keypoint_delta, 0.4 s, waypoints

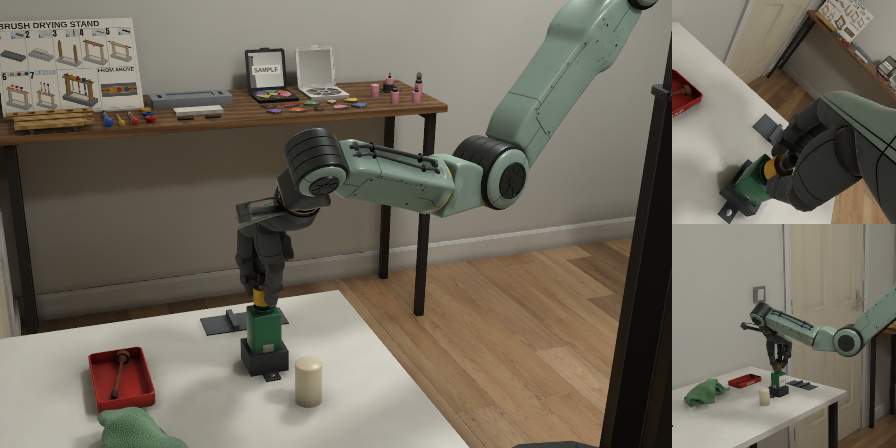R -97 557 1140, 0 100 0, -48 0 88, 22, tips 19 35 149, 31 76 150, 8 75 150, -13 52 67. Camera 685, 1 37 93, 100 -2 0

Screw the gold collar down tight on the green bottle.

R499500500512499501489500496t500498500i500502500m500501500r500499500
